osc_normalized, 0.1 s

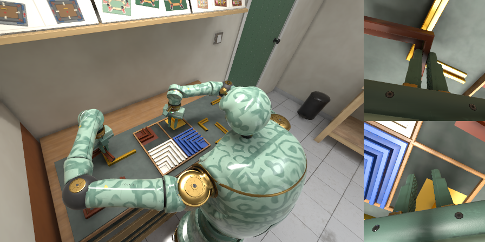R 488 34 88, -8 10 -99, 78 62 0, 24. L 535 401 88, 0 0 -100, 26 -97 0, 9. Base. Camera -29 414 773, 53 -46 -71, -60 -80 7

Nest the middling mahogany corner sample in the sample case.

[-0.029, -0.112, -0.008, -0.014, -0.010, 0.139, 0.56, -0.017, -0.146, 0.001, 0.002, -0.011, -0.278, 1.00, 0.000, 0.000, 0.000]
